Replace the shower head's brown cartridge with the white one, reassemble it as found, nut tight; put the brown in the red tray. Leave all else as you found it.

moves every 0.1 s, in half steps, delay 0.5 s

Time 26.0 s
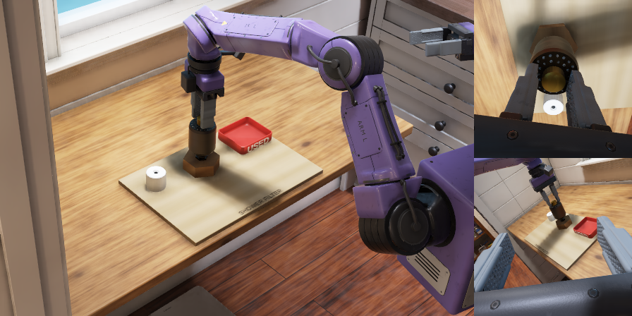C536 R608698632402510486489526596094e741703613 L494736604500600500536500407034e557666551

L500500500500644500500
L500500500500644500500
L500500500500644500500
L500500500500644500500
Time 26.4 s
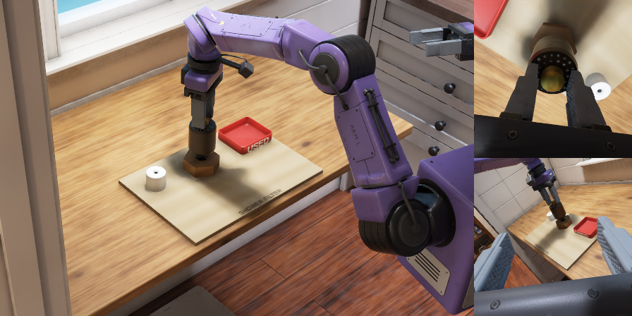C536 R608698631402510486489526596094e741704613 L493736604500600500455500411034e552664546

L500500500500644500500
L500500500500644500500
L500500500500644500500
L500500500500646500500
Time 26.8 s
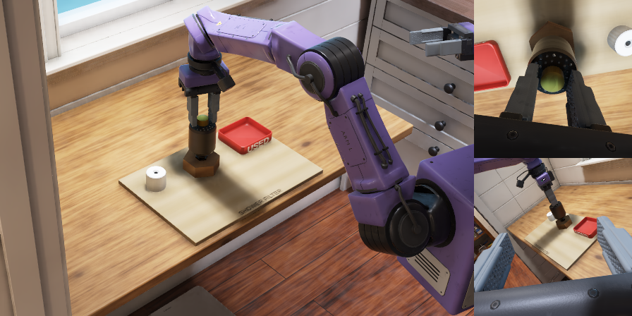C536 R608698631402510486489526596094e741704613 L493736604500600500404500474034e547664541

L500500500500646502500
L500500500500644500500
L500500500500644500500
L500500500500644500500
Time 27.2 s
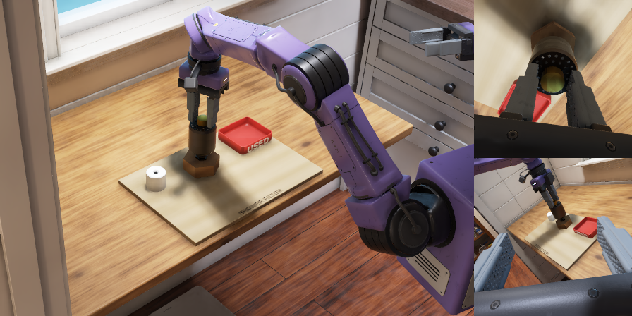C536 R608698631402510486489526596094e741704613 L494736604500600500416500554034e540665536

L500500500500644500500
L500500500500644500500
L500500498500636500500
L500498500500598500500
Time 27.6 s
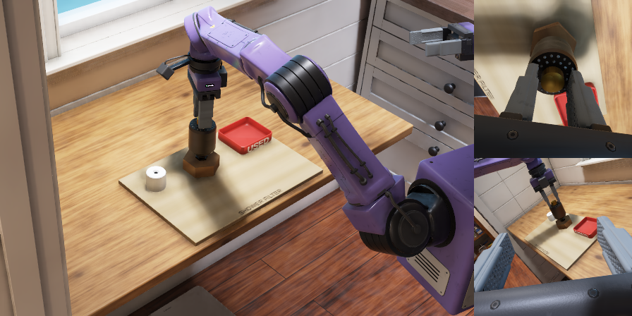C536 R608698631402510486489526596094e741704613 L494736604500600500484500599034e533669531

L500500498
L500500500500518500500
hold
hold
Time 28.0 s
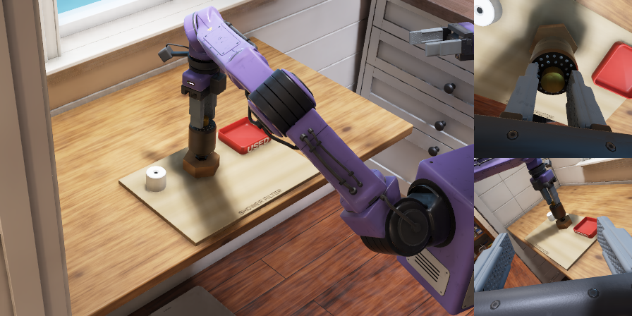C536 R608698631402510486489526596094e741704613 L494736604500600500562500578034e526674527

hold
L500500500500496500479
L500500500500488500500
L502500500500452500500
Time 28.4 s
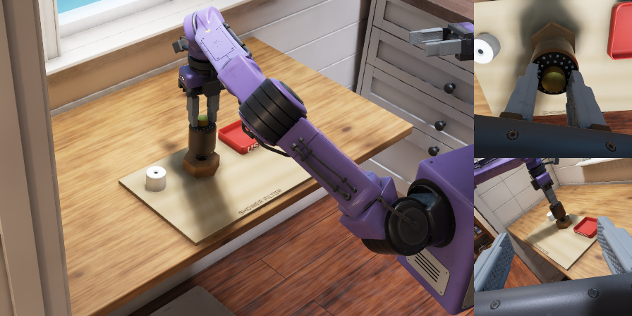C536 R608698631402510486489526596094e741704613 L493736604500600500589500545034e524676526

L500500500502410500500
L500500500502376500500
L500500500502360500500
L500500500500356500500
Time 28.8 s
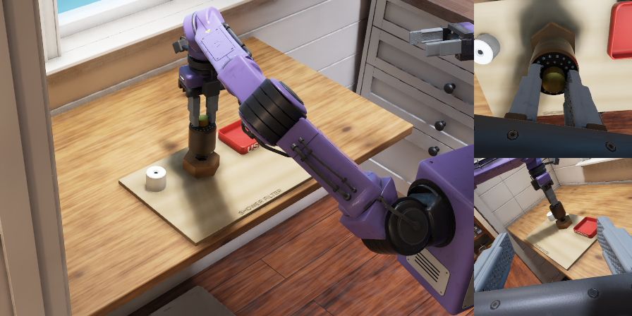C536 R607698631402510486489526596094e741704613 L493736604500600500589500545024e524676526

L500498500500356500500
L500498500500356500500
L500498500500356500500
L500498500500354500500
